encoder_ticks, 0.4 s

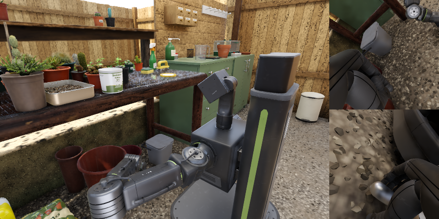R joints 36 39 -91 74 89 -68 -131, 271 -217 15, 0 0 -100, -95 31 0, 49, tips 13 8 104, 18 70 106, 3 70 105, -10 71 102, -23 72 92. L joints 106 79 -125 137 76 -34 -7, 378 190 364, 14 -1 -99, -43 90 -7, 0, tips 18 -37 68, 14 -40 105, 5 -36 62, -8 -34 56, -19 -32 50. Torso joints 148. Camera -212 691 1018, 61 -71 -34, -76 -65 -1
2461,2489,1009,2891,3061,1276,554,49,13,8,104,18,70,106,3,70,105,-10,71,102,-23,72,92,3259,2949,627,3606,2908,1663,1969,0,18,-37,68,14,-40,105,5,-36,62,-8,-34,56,-19,-32,50,148

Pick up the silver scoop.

2461,2489,1009,2891,3061,1276,554,9,13,26,104,18,46,102,4,47,99,-10,55,102,-24,61,92,3259,2949,627,3606,2908,1663,1969,0,18,-37,68,14,-41,105,5,-36,63,-8,-34,56,-19,-32,50,148
